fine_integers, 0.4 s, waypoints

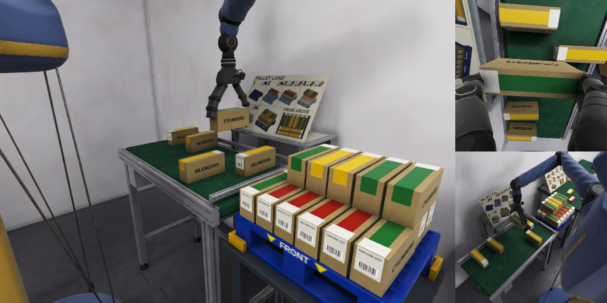R 611 -461 226, 1 0 -100, -90 44 -1, 152, tips 0 -97 173, 15 96 174, -15 97 174. Base. Camera -343 -879 372, 87 39 -30, 41 -91 -2
61057,-46132,22642,-16560,26596,-121,15230,0,-9655,17324,1517,9648,17390,-1517,9662,17385,0,0,0

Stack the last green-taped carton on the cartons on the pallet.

53815,-56369,23968,-16579,26669,-97,15230,0,-6561,18275,1517,7045,18285,-1517,7083,18255,-2,-3,0
